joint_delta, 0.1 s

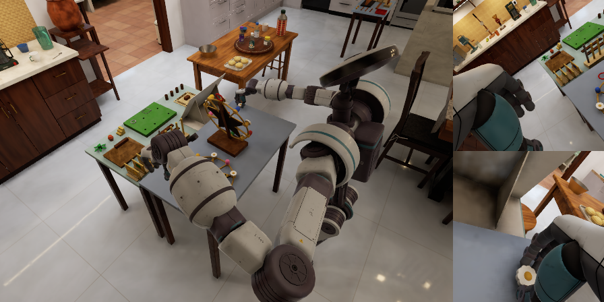R joints 61 41 -51 56 36 -49 40, 881 -503 827, 3 -2 -100, 93 -37 3, 30, tips 21 31 153, 34 81 155, 9 81 154. L joints 77 108 -47 118 96 -66 15, 464 583 1332, 4 0 -100, -100 0 -4, 50, tips 21 -23 153, 34 -93 155, 9 -93 155. Torso joints 549. Base. Camera -133 927 2085, 44 -54 -71, -78 -62 -2

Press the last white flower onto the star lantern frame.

R502503497504502497502485t501519495i498490497m500492497 L500500500500500500500501t500500500i500500500m500500500 B500500500
